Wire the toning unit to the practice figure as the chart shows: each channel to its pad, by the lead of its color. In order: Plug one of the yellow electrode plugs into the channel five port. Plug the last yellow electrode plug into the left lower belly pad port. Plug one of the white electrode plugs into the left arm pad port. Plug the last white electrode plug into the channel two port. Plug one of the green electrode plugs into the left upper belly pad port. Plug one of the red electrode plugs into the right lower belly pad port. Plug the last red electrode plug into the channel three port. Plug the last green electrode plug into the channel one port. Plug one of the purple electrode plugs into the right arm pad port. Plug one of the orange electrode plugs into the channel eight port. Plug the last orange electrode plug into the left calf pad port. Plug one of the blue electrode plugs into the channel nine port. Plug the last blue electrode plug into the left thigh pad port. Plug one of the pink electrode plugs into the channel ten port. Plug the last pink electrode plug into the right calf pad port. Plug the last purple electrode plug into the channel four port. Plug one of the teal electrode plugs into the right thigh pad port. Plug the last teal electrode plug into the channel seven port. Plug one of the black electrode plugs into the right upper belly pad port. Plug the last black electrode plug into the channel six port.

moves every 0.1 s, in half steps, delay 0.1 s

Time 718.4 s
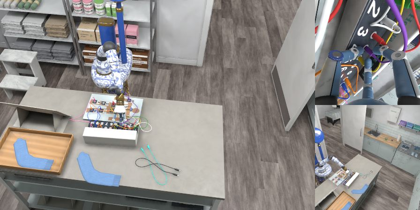C550 R438929560501569428498428431029t500476648i518512647m480513648e416829661

R498446546t500502499m503498499
R501434554t500507498m504497499
R505422540503508492500t500508498
R509412515504518480500
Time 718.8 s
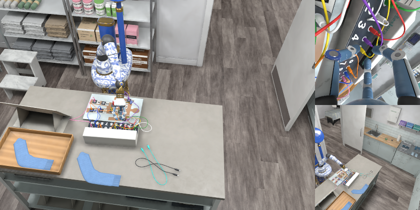C550 R438916570501569428497428431027t500477647i518510647m482511647e410819673

R518426500507530463500
R524444498510544449500
R530462497511550443500
R532470499513552441500
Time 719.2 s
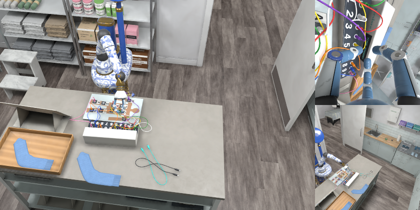C550 R442901571504572431457439433024t500480647i518510647m482510647e405816676

R534476499513554443500
R536480499513554445500
R540484499515554445500
R542488500515554445500
